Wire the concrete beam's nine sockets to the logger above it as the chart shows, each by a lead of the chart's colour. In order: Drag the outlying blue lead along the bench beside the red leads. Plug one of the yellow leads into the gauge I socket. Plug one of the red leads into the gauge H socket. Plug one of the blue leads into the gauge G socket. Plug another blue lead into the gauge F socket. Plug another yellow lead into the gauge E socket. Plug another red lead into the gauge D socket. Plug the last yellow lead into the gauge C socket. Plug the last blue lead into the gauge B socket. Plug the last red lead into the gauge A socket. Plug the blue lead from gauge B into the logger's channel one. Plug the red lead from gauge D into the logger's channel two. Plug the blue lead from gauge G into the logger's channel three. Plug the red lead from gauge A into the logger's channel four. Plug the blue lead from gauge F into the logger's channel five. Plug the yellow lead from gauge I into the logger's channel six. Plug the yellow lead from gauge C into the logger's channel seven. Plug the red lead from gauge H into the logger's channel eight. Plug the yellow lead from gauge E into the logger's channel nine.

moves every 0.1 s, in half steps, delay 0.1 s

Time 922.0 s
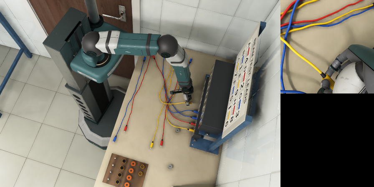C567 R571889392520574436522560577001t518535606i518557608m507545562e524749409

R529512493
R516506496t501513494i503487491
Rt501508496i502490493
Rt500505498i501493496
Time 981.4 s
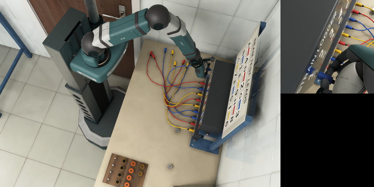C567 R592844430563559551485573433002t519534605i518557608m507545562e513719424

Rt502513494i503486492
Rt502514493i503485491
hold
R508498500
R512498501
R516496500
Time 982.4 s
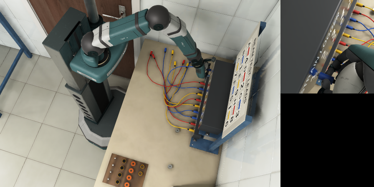C567 R593844430563559551485573433001t518535605i518558608m507545563e513720424

hold
hold
R518496503
R520496503
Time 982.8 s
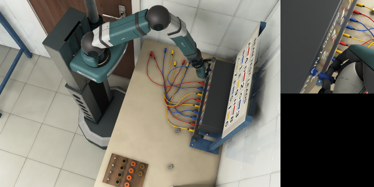C567 R593844430563559551485573433001t517535605i518558608m507545563e513720424

hold
R516496502
hold
hold
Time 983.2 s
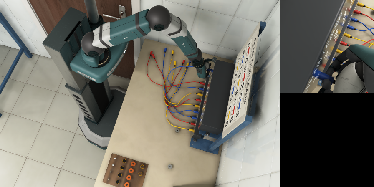C567 R594844430563559551485573434001t517535605i518558608m507545563e514720424

R506496500t503512495i503486492
R500498500t501505498i501494497
R498498499t500499500i500501500
Rt499497501i499503500
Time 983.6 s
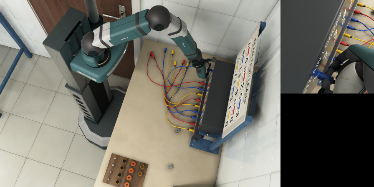C567 R594844430563559551485573434001t517535605i518558608m507545563e514720424

R500500500t499495501i499504500
Rt499493501i499508499m500499504
Rt500494501m500498507
R498500499500500500500t501498500i500504500m500498507
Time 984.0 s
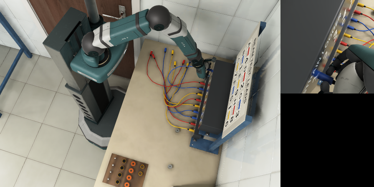C567 R594844430563559551486573433009t516530606i518563608m507545564e513720423

R496496499m500500506
R485484494m500501505
R471472492498496499500
R460462510491480495500
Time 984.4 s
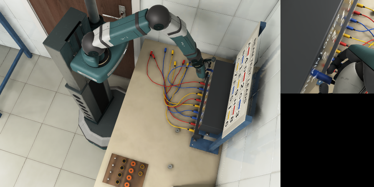C567 R593843429563559551486573433013t517527607i518567608m507543572e512718423

R452460531484464491500
R454464546480452488500
R461470552477448485500
R465478553477446485500
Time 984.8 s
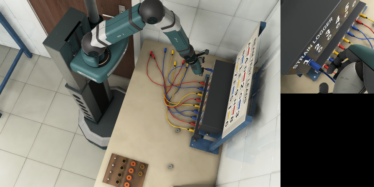C567 R583835434554561558506566425013t517528606i518567608m507544574e506709425

R469486552475446487500
R474500551475448487500
R476514550473448484500
R479528546474448482500
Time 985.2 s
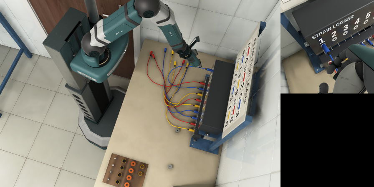C567 R576832445536568564543549424013t517528606i518567608m507544574e502705429

R483536541472450482500
R486544536470452481500
R489546532470452481500
R492548531468452481500
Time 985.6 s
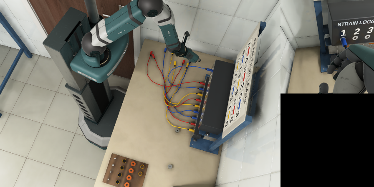C567 R571840453522578559574526438013t517528606i518567608m507544574e506711433

R493552527466454480500
R492554523466454478500
R494554523466456478500
R494558523465456478500
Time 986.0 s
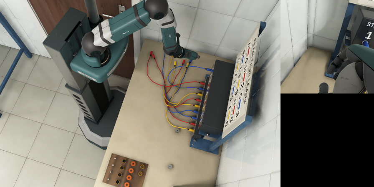C567 R570851458515588544594501465013t517528606i518567608m507544574e512721437

R494562523465458478500
R494566521465460478500
R494568521465460478500
R493566519468466479500
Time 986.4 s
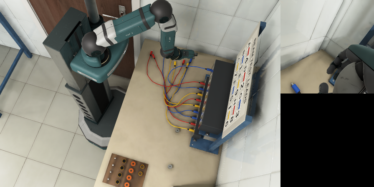C567 R569865462519595525598481499013t517528606i518567608m507544574e518734442

R493562517474472482500
R494550513481480487500
R497538512488486491500
R498520508
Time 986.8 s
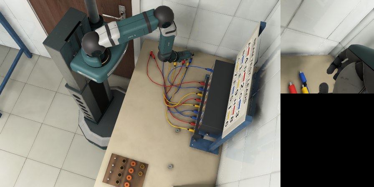C567 R568878465528596511592471525013t517528606i518567608m507544574e521748446

R498506501498498499500
hold
hold
hold
